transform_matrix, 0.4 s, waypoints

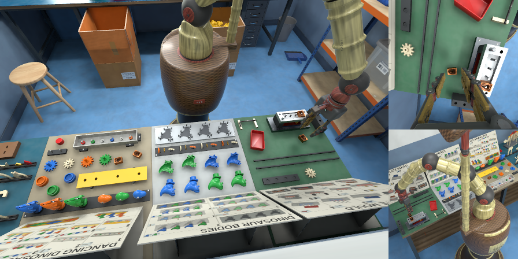R 464 469 92, -1 -1 -100, -97 -24 2, 45. Base. Camera 877 -135 800, -56 10 -83, 14 99 2
matrix: 0.239 -0.971 -0.014 0.464 -0.971 -0.239 -0.007 0.469 0.003 0.016 -1.000 0.092; gripper: 0.045
base: 0.000 0.000 0.000

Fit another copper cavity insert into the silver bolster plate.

matrix: 0.256 -0.967 -0.011 0.469 -0.967 -0.256 -0.005 0.469 0.001 0.012 -1.000 0.029; gripper: 0.049
